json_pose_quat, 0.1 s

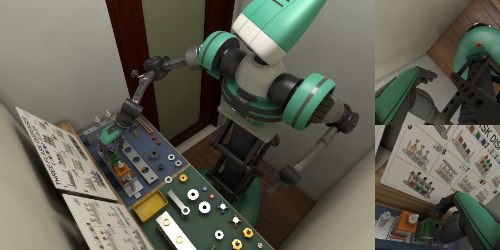R 552 -271 1050, 4 -2 -100, 94 -33 4, 22, tips 15 28 125, 24 65 126, 6 66 125, -10 41 62, -22 40 56. L 26 210 833, -37 -74 -56, 25 -66 71, 96, tips 15 12 123, 21 -106 124, 4 -106 125, -13 -107 122, -28 -104 102. Base. Camera 716 332 1846, -45 -47 -76, -72 70 0
{"right": {"position": [0.552, -0.271, 1.050], "rotation": [0.020, 0.815, 0.579, 0.008], "gripper": 0.022, "thumb": [0.015, 0.028, 0.125], "index": [0.024, 0.065, 0.126], "middle": [0.006, 0.066, 0.125], "ring": [-0.010, 0.041, 0.062], "little": [-0.022, 0.040, 0.056]}, "left": {"position": [0.026, 0.210, 0.833], "rotation": [0.412, 0.883, 0.036, -0.224], "gripper": 0.096, "thumb": [0.015, 0.012, 0.123], "index": [0.021, -0.106, 0.124], "middle": [0.004, -0.106, 0.125], "ring": [-0.013, -0.107, 0.122], "little": [-0.028, -0.104, 0.102]}, "base": [0.000, 0.000, 0.000]}

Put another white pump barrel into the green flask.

{"right": {"position": [0.542, -0.325, 1.049], "rotation": [0.016, 0.820, 0.572, 0.006], "gripper": 0.023, "ring": [-0.010, 0.041, 0.064], "little": [-0.022, 0.040, 0.058]}, "left": {"position": [0.026, 0.209, 0.834], "rotation": [0.411, 0.883, 0.037, -0.224]}}
